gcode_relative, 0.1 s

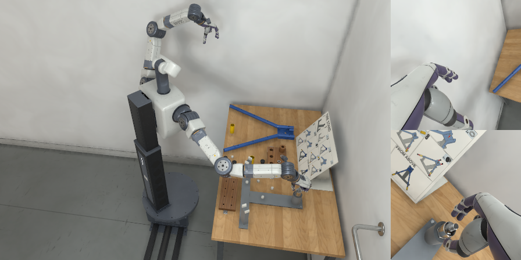R 372 -824 938, 1 2 -100, 87 -50 0, 44, tips 15 17 125, 23 76 125, 7 76 125, -10 40 66, -21 39 60. L 455 72 1430, 1 -3 -100, -100 -6 -1, 87, tips 15 3 125, 24 -97 126, 6 -100 126, -10 -40 65, -22 -39 59. Base. Camera -677 -1368 2425, 41 59 -70, 81 -59 -3

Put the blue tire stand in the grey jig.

T1 G91 G1 X6.7 Y10.5 Z7.2 A-0.4 B0.0 C1.8 S44.0
T2 G91 G1 X8.8 Y-8.4 Z-21.4 A-1.3 B-0.3 C1.8 S77.4
T2 M100 (thumb) 0.0 -1.3 -0.4
T2 M100 (index) -0.1 1.7 -0.4
T2 M100 (middle) 0.0 3.6 0.1
